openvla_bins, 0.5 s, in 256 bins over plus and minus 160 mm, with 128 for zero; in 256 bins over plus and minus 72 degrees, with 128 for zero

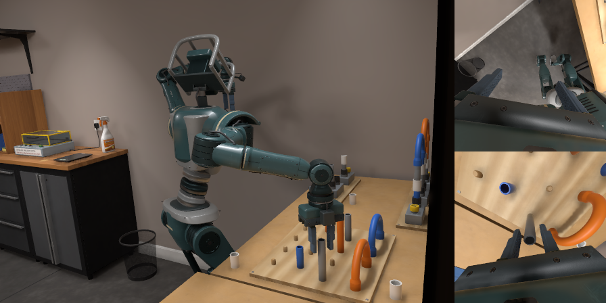R 257 257 1033, 7 98 20, 97 -12 21, 38. L 9 -217 1856, 8 98 20, 24 18 -95, 110. Base. Camera 585, -8 -98 -21

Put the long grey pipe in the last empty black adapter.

128 128 128 129 128 128 1 128 128 128 128 128 128 255 128 128 128
